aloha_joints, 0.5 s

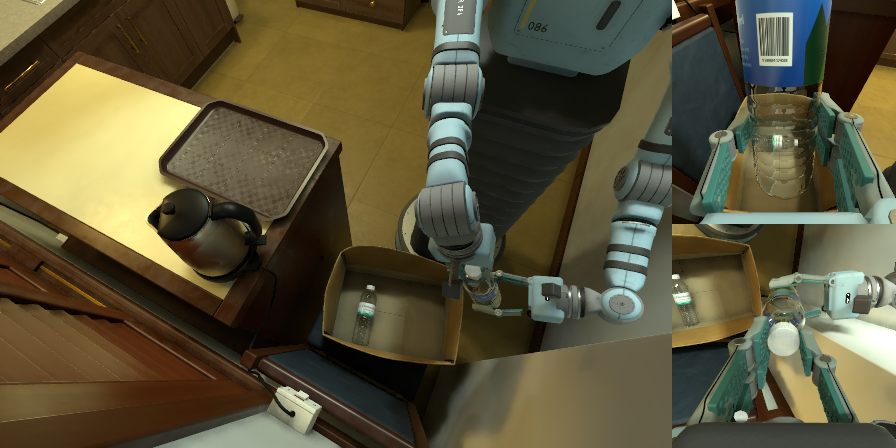R joints 73 -17 33 19 -108 -167, 514 15 1142, -14 36 -92, -12 92 37, 29. L joints 32 8 46 76 -79 85, 491 74 975, 21 -90 -38, -97 -25 5, 54. Torso joints 502. Camera 755 -72 1720, -34 -27 -90, -45 89 -10
[0.553, 0.145, 0.808, 1.333, -1.379, 1.484, 0.45, 1.269, -0.288, 0.581, 0.323, -1.881, -2.914, 0.24, 0.502]

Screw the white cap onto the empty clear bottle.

[0.553, 0.145, 0.808, 1.333, -1.379, 1.484, 0.42, 1.245, -0.297, 0.586, 0.312, -1.863, -2.917, 0.16, 0.502]
